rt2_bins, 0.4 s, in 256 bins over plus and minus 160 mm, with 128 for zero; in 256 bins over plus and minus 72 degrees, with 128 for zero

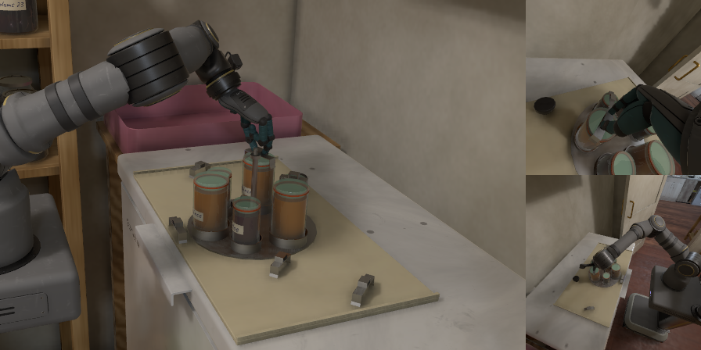R 535 126 133, 22 10 -97, 42 -91 0, 6, tips 13 27 105, 13 54 105, 6 37 56. Base. Camera 71 -927 562, 38 84 -39, 92 -39 5

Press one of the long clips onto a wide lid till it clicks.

0 127 128 118 128 128 128 255 128 128 128 128 127 128 128 128 128 128 128 128
